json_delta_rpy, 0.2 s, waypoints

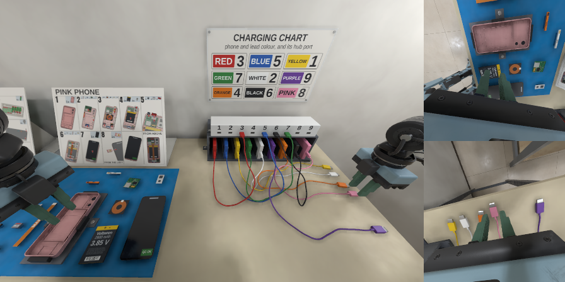R 482 -464 37, -1 0 -100, -100 2 1, 25. L 364 320 127, 0 0 -100, 94 -34 0, 21. Base. Head 0 37. Camera 217 0 426, 80 0 -61, 0 -100 0

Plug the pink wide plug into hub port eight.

{"right": {"position": {"x": -1.0, "y": 1.0, "z": -15.0}}, "left": {"position": {"x": -0.2, "y": 0.0, "z": -0.3}}, "base": {"forward": 0.2, "left": 0.0, "turn_left": 0.0}}
